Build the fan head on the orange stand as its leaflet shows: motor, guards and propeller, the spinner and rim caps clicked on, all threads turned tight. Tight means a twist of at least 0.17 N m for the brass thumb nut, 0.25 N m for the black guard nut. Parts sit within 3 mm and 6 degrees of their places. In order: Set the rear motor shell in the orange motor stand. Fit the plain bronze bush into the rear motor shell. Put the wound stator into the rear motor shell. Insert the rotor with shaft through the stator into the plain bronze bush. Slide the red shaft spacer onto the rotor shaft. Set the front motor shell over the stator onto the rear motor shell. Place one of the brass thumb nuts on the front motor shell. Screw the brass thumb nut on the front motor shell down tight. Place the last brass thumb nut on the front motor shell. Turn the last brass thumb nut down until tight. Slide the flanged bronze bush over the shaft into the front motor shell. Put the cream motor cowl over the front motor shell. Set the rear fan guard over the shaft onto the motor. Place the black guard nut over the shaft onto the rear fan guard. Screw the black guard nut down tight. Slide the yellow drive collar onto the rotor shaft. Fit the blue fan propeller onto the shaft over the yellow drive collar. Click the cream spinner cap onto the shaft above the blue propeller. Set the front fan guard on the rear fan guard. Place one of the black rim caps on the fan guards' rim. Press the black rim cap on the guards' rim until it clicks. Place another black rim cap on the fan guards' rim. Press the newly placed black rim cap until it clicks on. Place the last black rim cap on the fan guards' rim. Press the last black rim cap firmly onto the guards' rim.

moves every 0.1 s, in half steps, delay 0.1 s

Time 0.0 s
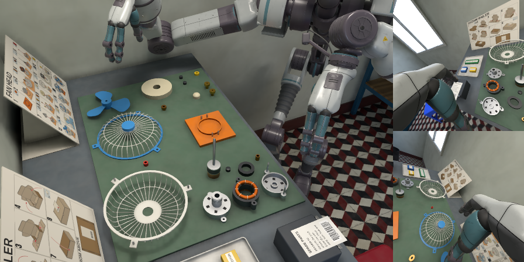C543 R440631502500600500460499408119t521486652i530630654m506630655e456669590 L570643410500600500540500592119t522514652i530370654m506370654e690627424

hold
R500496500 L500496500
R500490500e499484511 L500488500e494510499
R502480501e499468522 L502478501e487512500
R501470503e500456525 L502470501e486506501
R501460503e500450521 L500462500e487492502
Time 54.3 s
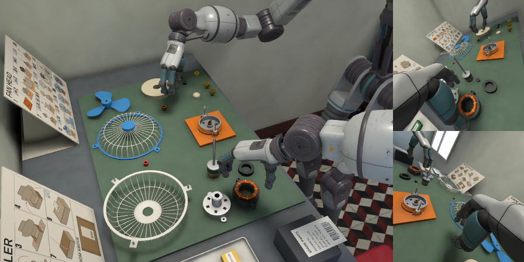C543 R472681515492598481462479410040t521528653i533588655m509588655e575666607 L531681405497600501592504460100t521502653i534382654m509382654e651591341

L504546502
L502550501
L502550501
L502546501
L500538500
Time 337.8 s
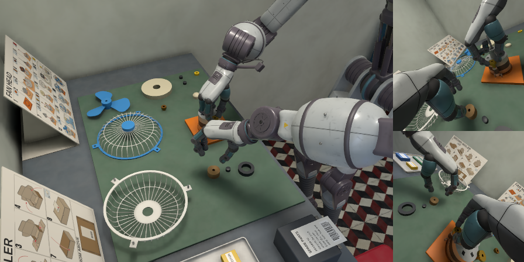C543 R509681471501600500418500443006t519537653i525572654m509554585e563667590 L508683429481598508589521459044t521474653i534410654m509410654e622588347

R499500497502584501500t507525492m500500496
R501500498502580501500t506518496i501486495m500500498
R501500498502554501500t505505499i500496499m500500501
Rt504499500i500501500m500500503
R500500500504494502500i500501500
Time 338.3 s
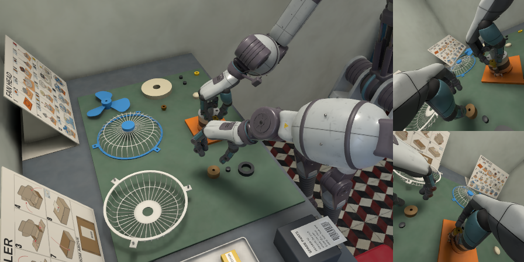C543 R509681471501600498400501497006t512537652i526572654m509554582e573677570 L508683428481598508589521459044t521474653i534410654m509410654e622588347

R500500500502472501500t505499501i500502500m500500501e481486535
R500500500502444501500t502500500
R500500500500424500500t501498500i499504500
R500500500498416499500t501497500
R499500502496422498500t505501501i498502501m500500509
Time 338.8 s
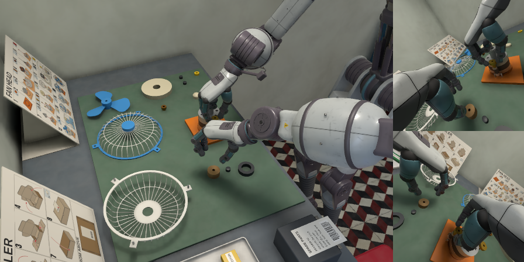C543 R509681470500600501409500458011t516534652i525576654m509554584e567672580 L508683428481598508589521459044t521474653i534410654m509410654e622588347

R499500502496446498500t505501501i499499501
R500500500
R501500498496506498500t501506499i500497499
R501502498498528499500t501515497i501490497m500500498
R501502498500554500500t503523494i503482494m500499496e528534452
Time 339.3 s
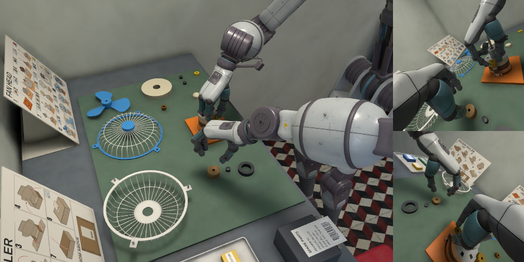C543 R509680471500600500423500436009t520535653i524575654m509554593e562666591 L508683428481598508589521459044t521474653i534410654m509410654e622588347

R501500498500574500500t504527492i504478492
R499500497500586500500m500500496
R499500497502580501500t508526492m500500496
R501498498504550502500m500500496
R500498500504520502500t514523493i501483493m500500496
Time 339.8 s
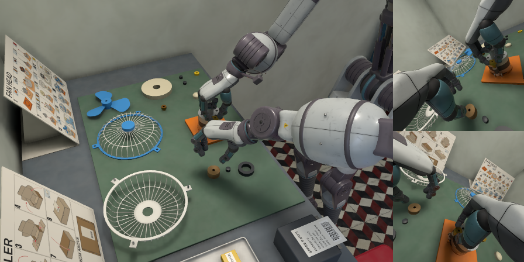C543 R509681471501600498400501493004t512538652i526571654m509554586e571676573 L508682428481598508589521459044t521474653i534410654m509410654e622588347

Rt515521494i501485494m500500496
Rt516519495i501487495m500500496
Ri501488496
Rt514517496i501489496m500501498
Rt506508498i500494498m500501500
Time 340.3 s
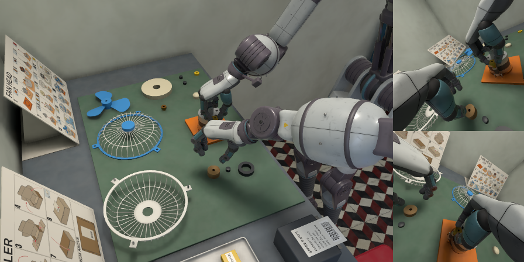C543 R509681471500600499400500496005t514538653i525573654m509554581e572677570 L508682428481598508589521459044t521474653i534410654m509410654e622588347

R500500500t499500500i501499500m500500501
Rt499500500i501500500
Rt500499500i500501500
hold
Rt501499500i499501500
Rt502495500i499506500m500500502
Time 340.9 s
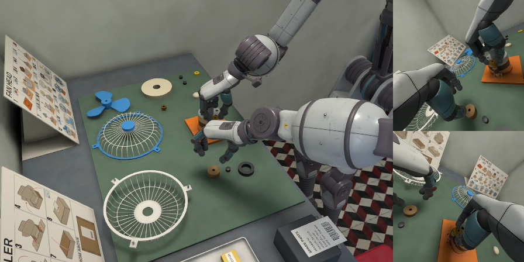C543 R509681471500600500400500497008t513535652i525574654m509554581e572677570 L508683428481598508589521459044t521474653i534410654m509410654e622588347

Rt506495500i498509500m500500506
Rt506497500i498508500m500497505
Rt505500501m500500507
Rt503502501m500501506
hold
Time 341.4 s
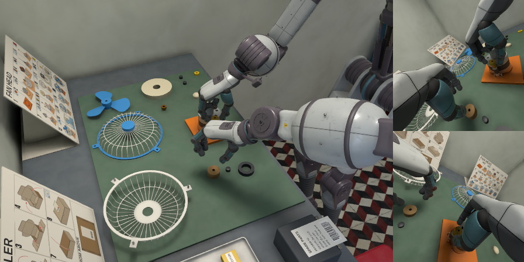C543 R509681471500600500400500497016t519531653i523584654m509553589e572677570 L508683428481598508589521459044t521474653i534410654m509410654e622588347

hold
R500496500t501499500m500501501
R500482500t501497500i500502501
R497460501e478492490
R493432505500502500500i500502500e464484483
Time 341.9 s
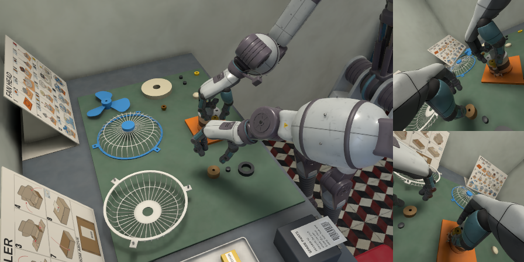C543 R509678471500600499400500497018t521531654i523585655m509555592e572677569 L508683428481598508589521459044t521474653i534410654m509410654e622588347

R484414514500504500500e455480478
R466410530500506500500
R448422547502508501500
R429446564501512503500
R420474573501514503500
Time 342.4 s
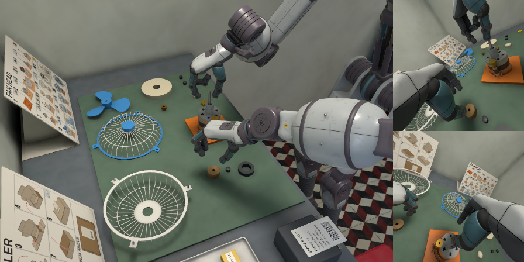C543 R501658478499600499400499501020t521530654i523586655m509555592e561672566 L508683428481598508589521459044t521474653i534410654m509410654e622588347

R415504579501516503500e485484549
R416520577501516503500e494486554
R418536577503516504500e503490554
R423546572502514505500e510494549
R428558568500514504500e516498547
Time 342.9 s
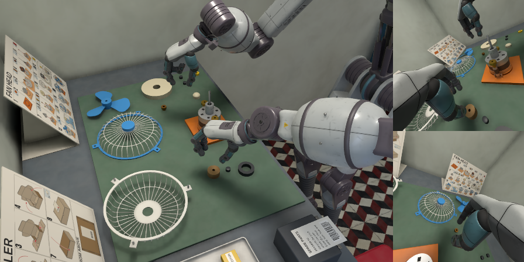C543 R479661497498600500401498515020t521530654i523586655m509555592e557668577 L508682428481598508589521459044t521474653i534410654m509410654e622588347

R431564565500512504500
R439568556500510504500
R450572546501510503500
R468564530
R483546516
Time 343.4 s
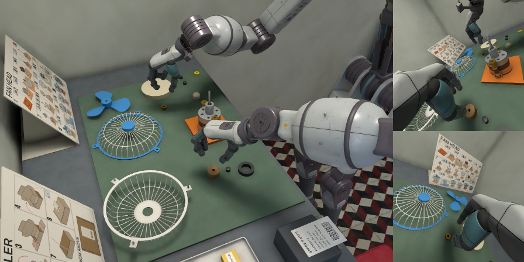C543 R463678511496600501403496525020t521530654i523586655m509555592e561668586 L508683429481598508589521459044t521474653i534410654m509410654e622588347

R494526506
R500512500
hold
hold
R501512498
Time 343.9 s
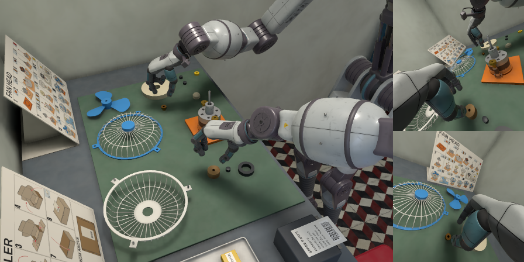C543 R462683512495600501403495525020t521530654i523586655m509555592e563668587 L508682428481598508589521459044t521474653i534410654m509410654e622588347

R501528498
R501546498
R501554498e518508505
R503552499e517508507
R502546501e516506504
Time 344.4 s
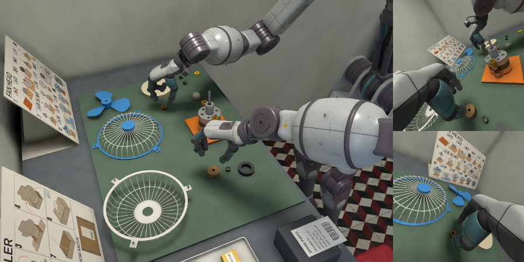C543 R462692512496600501403496525020t521530654i523586655m509555592e566670587 L508683428481598508589521459044t521474653i534410654m509410654e622588347

R500538500e513506500
R500528500e509504500
R502520501e506504501
Re504502502
hold
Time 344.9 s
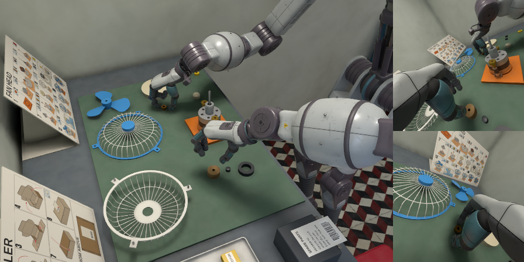C543 R462700512496600501403496525020t521530654i523586655m509555592e569671588 L508683428481598508589521459044t521474653i534410654m509410654e622588347

Rt500503500i500499500
Rt500507500i500496500
hold
Rt500506499i500496500
Rt500505499i500496500
Rt500504500i501496500
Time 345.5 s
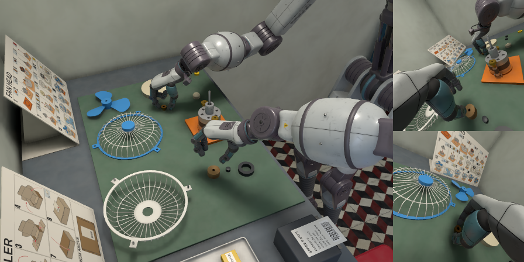C543 R462700512495600501403495525012t521536653i523583655m509555592e569671588 L508683428481598508589521459044t521474653i534410654m509410654e622588347

Ri501496500
Rt500503500i501496500
Rt500504500i500496500
Rt500501500i499500500
Rt500505498i500496498m500500499
Rt501510497i502491497m500499496
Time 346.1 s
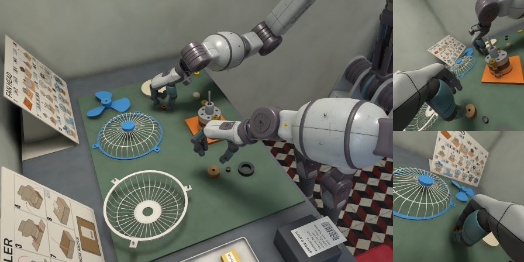C543 R462700512495600501403495525005t521540654i523578655m509555592e569671588 L508682428481598508589521459044t521474653i534410654m509410654e622588347

Rt501512496i502488496
Rm500500496
Rm500500496
Rm500500496
Rm500500496
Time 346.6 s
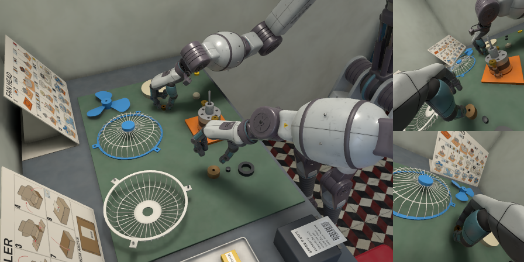C543 R462700512495600501403495525003t521542653i524577654m509554587e569671588 L508683428481598508589521459044t521474653i534410654m509410654e622588347

R501496498m500500496
R502482496
R507462495500496500500m500500496
R521446486500484500500
R536440476500470500500
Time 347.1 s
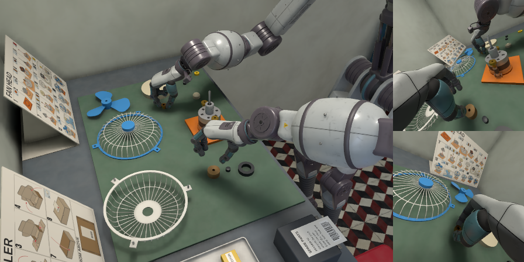C543 R463696511495600501403495524003t521542653i524577654m509554581e568671588 L508683428481598508589521459044t521474653i534410654m509410654e622588347

R546438468500464500500m500501499e493482539
R551438468500460500500
R552440466498458499500
R553444465499458497500
R551446464499458497500
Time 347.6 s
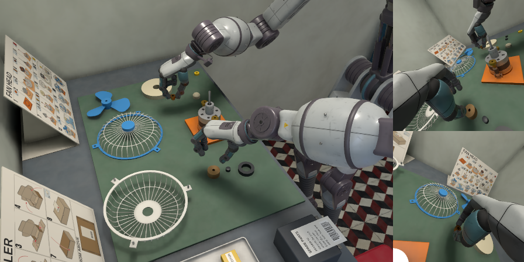C543 R474680504494600500400494493003t521542653i524577654m509555579e566667596 L508682428481598508589521459044t521474653i534410654m509410654e622588347

R550446466499458497500
R552448466499458497500
R552448466498460499500
R551450464498460499500
R550452466499458497500
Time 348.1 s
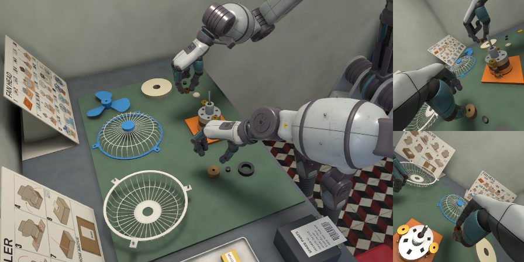C543 R488667495495600498409494458003t521542653i524577654m509555579e562662602 L508683428481598508589521459044t521474653i534410654m509410654e622588347

R550452466499458497500
R548454465498458499500
R548462465498462499500
R544470469499466497500
R532488478499474497500
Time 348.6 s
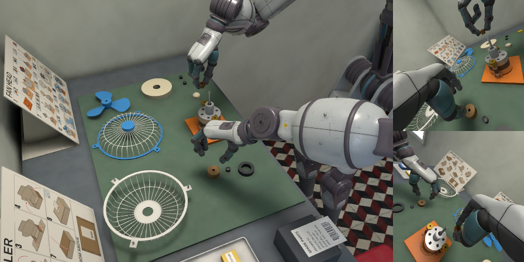C543 R501655487495600497430494429003t521542653i524577654m509555579e555657603 L508683428481598508589521459044t521474653i534410654m509410654e622588347

R518504487499484497500
R507512495499492497500
hold
R500500500
R500498500498500499500
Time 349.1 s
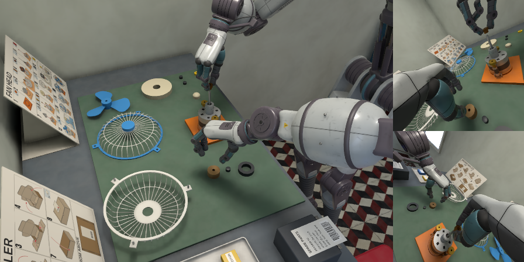C543 R505655484497600496440495420003t521542653i524577654m509555579e554656603 L508683428481598508589521459044t521474653i534410654m509410654e622588347

hold
R500500500
hold
hold
R499508497502500501500
R500514496
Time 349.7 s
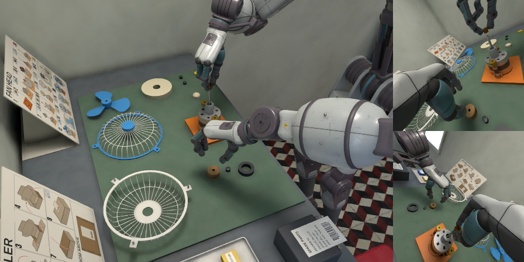C543 R506655484498600495440495421003t521542653i524577654m509555579e554656603 L508683428481598508589521459044t521474653i534410654m509410654e622588347

R500520496502500501500
R501520498
R500514500
R500506500
hold
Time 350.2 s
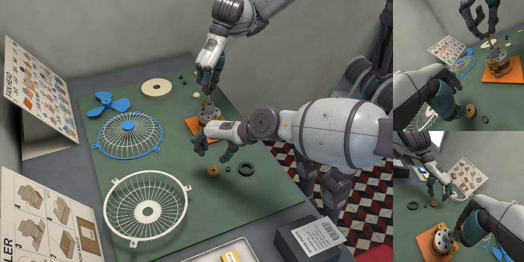C543 R506659483497600497440495420003t521542653i524577654m509555579e556657603 L508683428481598508589521459044t521474653i534410654m509410654e622588347

hold
R500512500
R500524500
R500536500
R500538500
R501536498
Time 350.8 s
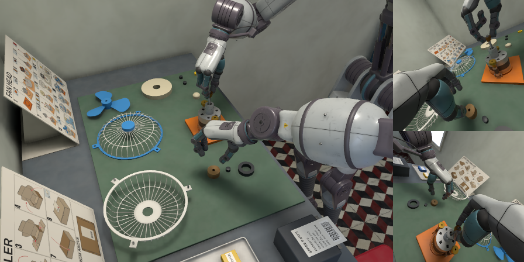C543 R505663483497600497440496420003t521542653i524577654m509555579e558658604 L508683428481598508589521459044t521474653i534410654m509410654e622588347

R501530498
R501516498
hold
hold
hold
